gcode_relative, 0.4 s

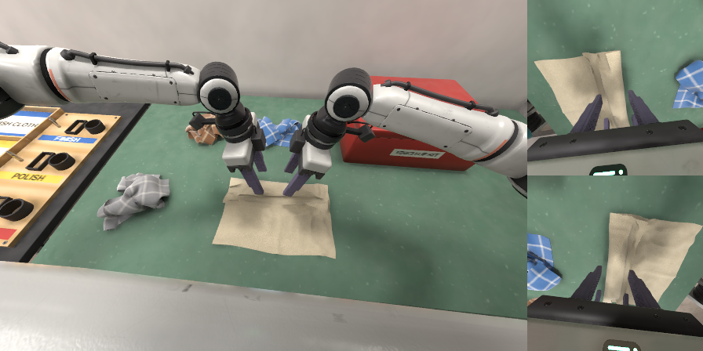R 425 -33 859, 3 24 -97, -100 1 -3, 62. L 423 45 858, 2 -24 -97, 100 -2 2, 62. Base. Head 6 54. Camera 142 7 1268, 58 6 -81, 10 -99 0

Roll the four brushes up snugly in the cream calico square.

T1 G91 G1 X1.0 Y3.8 Z-7.5 A0.2 B1.0 C0.0 S62.4
T2 G91 G1 X0.7 Y-3.7 Z-8.1 A0.0 B1.3 C-0.1 S61.5
